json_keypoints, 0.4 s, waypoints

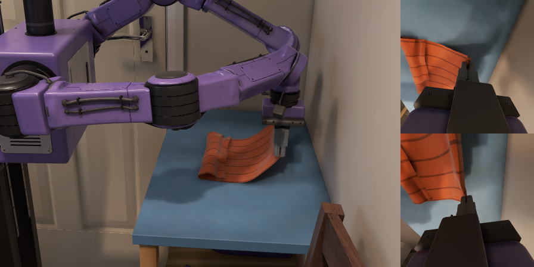R 599 -37 865, 0 0 -100, 100 -10 0, 3. L 622 166 864, 1 0 -100, 99 -11 1, 6. Base. Camera 402 -1087 1377, 1 91 -41, 100 0 2
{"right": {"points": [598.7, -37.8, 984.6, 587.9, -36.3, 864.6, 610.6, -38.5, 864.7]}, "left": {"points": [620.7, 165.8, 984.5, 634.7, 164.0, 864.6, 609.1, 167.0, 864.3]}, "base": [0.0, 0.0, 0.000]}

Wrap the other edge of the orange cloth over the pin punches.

{"right": {"points": [518.5, -29.4, 1060.8, 508.2, -28.4, 940.8, 528.1, -30.3, 940.7]}, "left": {"points": [540.5, 174.7, 1061.4, 550.6, 173.1, 941.4, 530.7, 175.4, 941.4]}}
